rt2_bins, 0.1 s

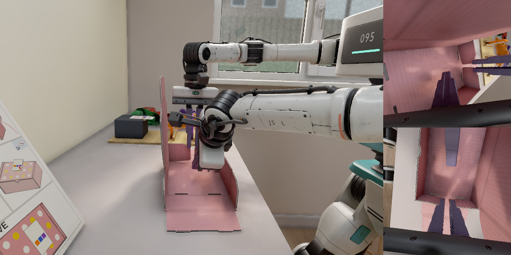R 554 -102 65, 1 -1 -100, 100 4 0, 12. L 545 1 36, 14 -73 -67, -1 -67 74, 0. Camera 585 652 277, -3 -98 -21, -100 3 3

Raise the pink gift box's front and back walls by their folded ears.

0 128 128 128 128 128 128 226 124 142 136 135 130 128 255
